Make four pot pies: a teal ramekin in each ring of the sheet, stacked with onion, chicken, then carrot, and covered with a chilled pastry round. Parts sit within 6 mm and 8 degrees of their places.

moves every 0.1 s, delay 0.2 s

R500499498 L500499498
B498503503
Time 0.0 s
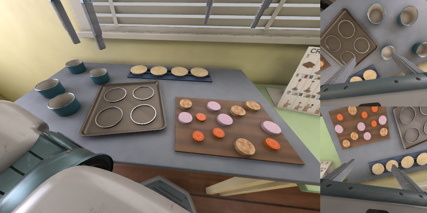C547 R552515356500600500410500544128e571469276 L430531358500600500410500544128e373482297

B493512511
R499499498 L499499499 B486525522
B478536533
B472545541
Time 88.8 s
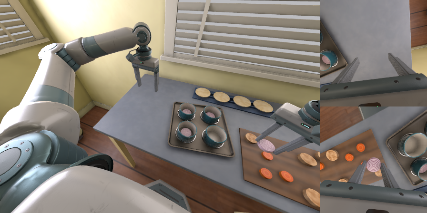C547 R596599294500600500442501581050e653514233 L479593374500600500410500544103e398542353

R438503529e465490567
R441504526e465493561
R448505523e466496553
R459505518
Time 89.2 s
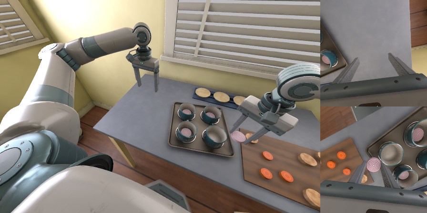C547 R575600304500600499442501581050e641510256 L479593373500600500410500544103e398542353

R471506512
R483505506
R493503502
R498501500
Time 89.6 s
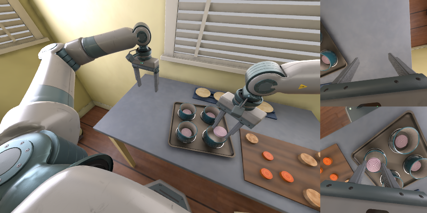C547 R563603309500600500442500581050e633510268 L479593373501600500410500544103e398542352

hold
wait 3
R502499498
hold
R502500498
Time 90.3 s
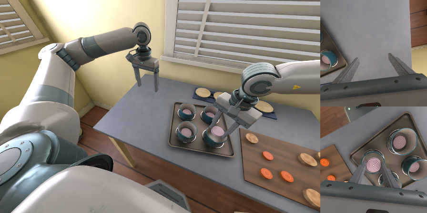C547 R563603310500600500442500581050e633510268 L479593373501600500410501544103e398542353

hold
hold
hold
R500507499
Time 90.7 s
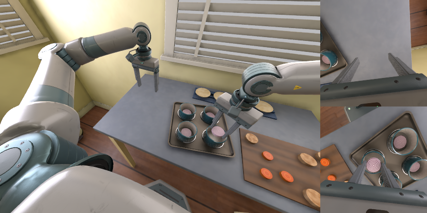C547 R563603309500600500442500581050e633510268 L479593373501600500410501544103e398542353

R500515499
R500524498
R501528498
R501525499
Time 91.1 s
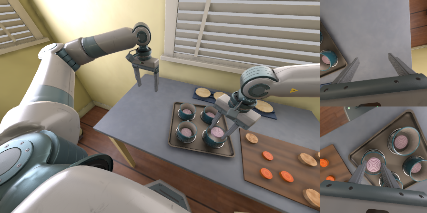C547 R563608309500600500442500581050e633513269 L479593373501600500410501544103e398542353

R500519499e498511507
R500512499
R500507499
hold
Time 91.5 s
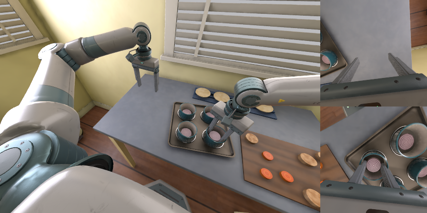C547 R563615309500600500442500581050e633517272 L479593373501600500410500544103e398542353

R501501499500500500504
hold
R500499498
R500499498500500499496
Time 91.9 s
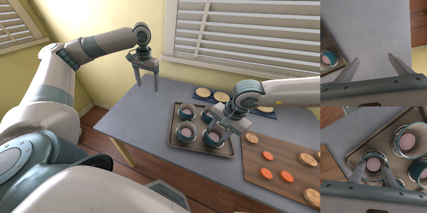C547 R563616310500600500442500581054e633518272 L479593373501600500410501544103e398542353

hold
hold
hold
hold
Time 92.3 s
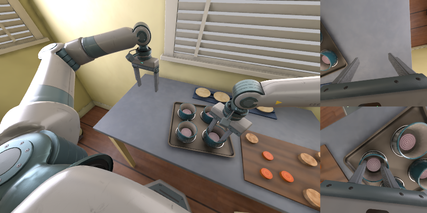C547 R563616309500600500442500581050e633517272 L479593373501600500410501544103e398542353

R500489499
R501478499
R501462499
R503452499e502474484
R513449498e507474476
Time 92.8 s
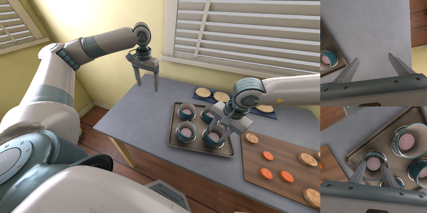C547 R563612309500600500442500581050e633514270 L479593373501600500410501544103e398542352

R525453498500500501513e514480468
R541473497e523495463
R552494496
R558513496
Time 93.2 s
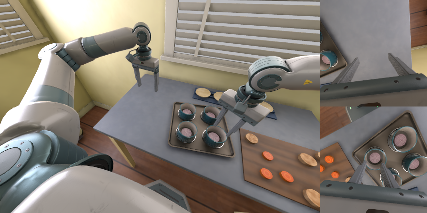C547 R567597309500600500442500581061e635507264 L479593373501600500410501544103e398542353

R559522497
R559525497500500499500e524526470
R557525497e521523471
R551523497e517520474
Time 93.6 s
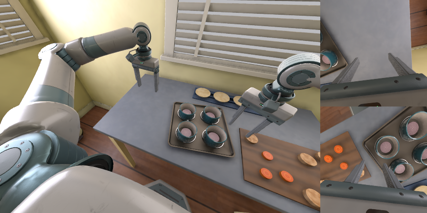C547 R587599309499600500442500581063e647515248 L479593373501600500410501544103e398542353

R543521497e513518480
R531518498e509514487
R520514498
R510508499
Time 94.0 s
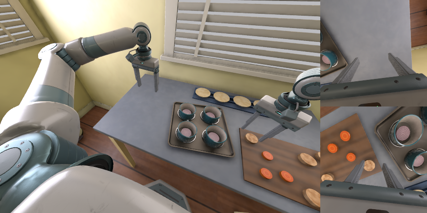C547 R605607309499600500442500581063e652521240 L479593373501600500410500544103e398542353

hold
R501500499
hold
hold
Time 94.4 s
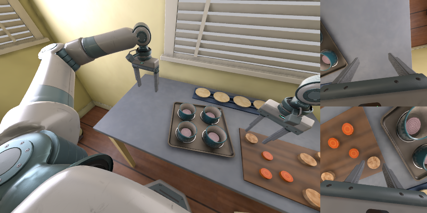C547 R609611309500600500442500581063e653523239 L479593373500600500410500544103e398542353

R500506499
R499513499
R499517499
R499514500
R500509499
